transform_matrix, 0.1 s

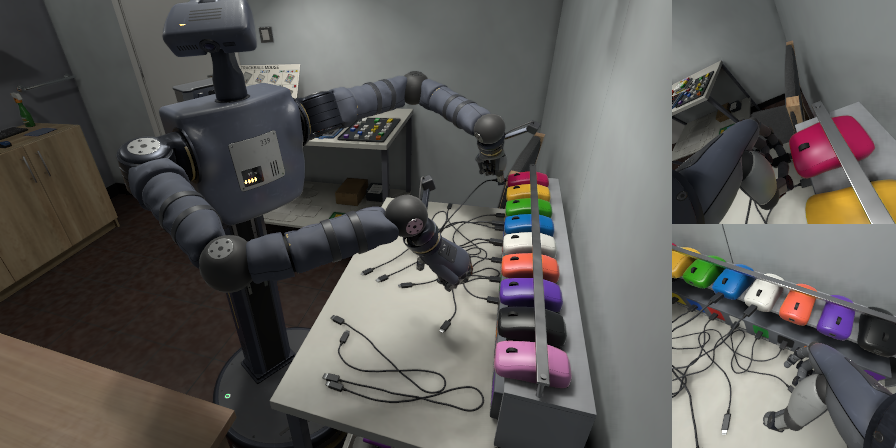R 530 166 122, -42 25 -87, 82 52 -25, 50, tips 15 2 124, 15 91 125, 6 43 74, -10 40 66, -21 39 59. L 401 598 133, 22 10 -97, 61 -79 6, 1, tips 16 -35 106, 18 -57 108, 7 -45 63, -10 -44 56, -22 -42 51. Base. Camera 947 -410 672, -69 51 -51, 63 77 -8
right matrix: -0.393 0.817 -0.422 0.530 0.817 0.521 0.247 0.166 0.421 -0.248 -0.872 0.122; gripper: 0.050; thumb: 0.015 0.002 0.124; index: 0.015 0.091 0.125; middle: 0.006 0.043 0.074; ring: -0.010 0.040 0.066; little: -0.021 0.039 0.059
left matrix: 0.758 0.613 0.222 0.401 0.608 -0.788 0.096 0.598 0.234 0.063 -0.970 0.133; gripper: 0.001; thumb: 0.016 -0.035 0.106; index: 0.018 -0.057 0.108; middle: 0.007 -0.045 0.063; ring: -0.010 -0.044 0.056; little: -0.022 -0.042 0.051
base: 0.000 0.000 0.000

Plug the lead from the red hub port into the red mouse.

right matrix: -0.393 0.817 -0.423 0.531 0.817 0.521 0.246 0.167 0.421 -0.249 -0.872 0.122; thumb: 0.015 0.003 0.124; index: 0.015 0.090 0.125; ring: -0.010 0.040 0.067
left matrix: 0.759 0.612 0.222 0.401 0.608 -0.789 0.094 0.598 0.233 0.064 -0.970 0.132; gripper: 0.002; thumb: 0.016 -0.033 0.106; index: 0.018 -0.058 0.108; middle: 0.007 -0.044 0.064; ring: -0.010 -0.043 0.056; little: -0.021 -0.042 0.051
